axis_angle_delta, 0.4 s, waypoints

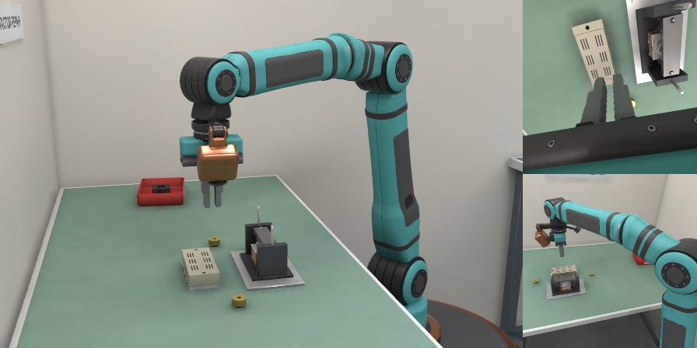R 589 409 1010, 0 0 -100, -100 -8 0, 10. Camera 649 1530 1359, -13 -96 -26, -99 14 0

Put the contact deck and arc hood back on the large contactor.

position: 2.6 0.2 -6.1; rotation: -0.19 0.31 0.93 0.5; gripper: 7.6
